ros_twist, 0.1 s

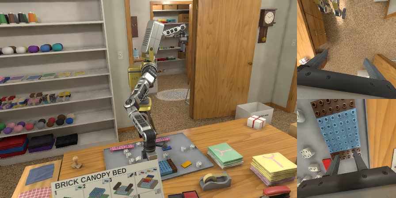R 32 -707 47, 0 0 -100, 30 -95 0, 43. L 385 343 565, 0 -1 -100, 0 100 -1, 110. Base. Camera 49 -1600 795, -1 94 -35, 100 -1 -4

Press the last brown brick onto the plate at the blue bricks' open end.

right_twist: {linear: {x: -0.002, y: 0.005, z: 0.055}, angular: {x: 0.00, y: 0.00, z: 0.00}}
right_gripper: {position: 0.044}
left_twist: {linear: {x: 0.000, y: 0.000, z: 0.000}, angular: {x: 0.00, y: 0.00, z: 0.00}}
left_gripper: {position: 0.110}
cmd_vel: {linear: {x: 0.000, y: 0.000}, angular: {z: 0.00}}
